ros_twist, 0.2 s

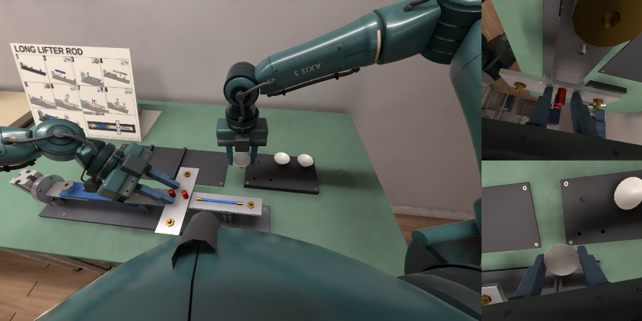R 420 -72 108, 0 0 -100, -16 -99 0, 47. L 344 105 119, -19 -69 -70, 96 -27 0, 28. Base. Head -10 50. Camera 104 -14 486, 63 -11 -77, -17 -98 0

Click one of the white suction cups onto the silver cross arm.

right_twist: {linear: {x: -0.137, y: 0.158, z: 0.085}, angular: {x: 0.00, y: -0.02, z: -0.13}}
right_gripper: {position: 0.037}
left_twist: {linear: {x: 0.000, y: 0.000, z: 0.000}, angular: {x: 0.00, y: 0.00, z: 0.00}}
left_gripper: {position: 0.028}
cmd_vel: {linear: {x: 0.000, y: 0.000}, angular: {z: 0.00}}
head: {pan: 0.00, tilt: 0.00}
